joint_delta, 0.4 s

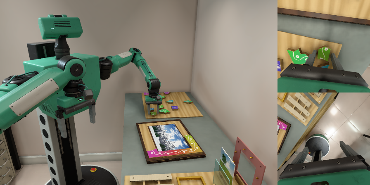R joints 85 49 -58 123 -77 115 -104, 448 -225 293, 0 -1 -100, 0 -100 1, 110. L joints 70 102 -95 133 75 -69 -15, 308 475 28, -1 0 -100, -75 -66 0, 51. Torso joints 557. Base. Camera 981 -581 638, -57 75 -35, 80 60 -1

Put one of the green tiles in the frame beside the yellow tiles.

L499500499499500501500477 B500500500
